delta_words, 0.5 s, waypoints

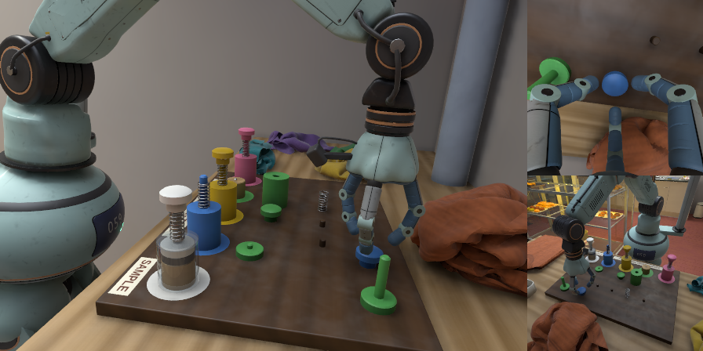R 165 229 451, 0 100 0, 48 0 88, 47, tips 0 -31 146, 27 16 146, -28 16 147. Base. Camera 297, 1 31 95, 100 -4 0

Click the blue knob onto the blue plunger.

R down 22 tipaway 0 close 9t500504500i497498500m504497500 B501500500
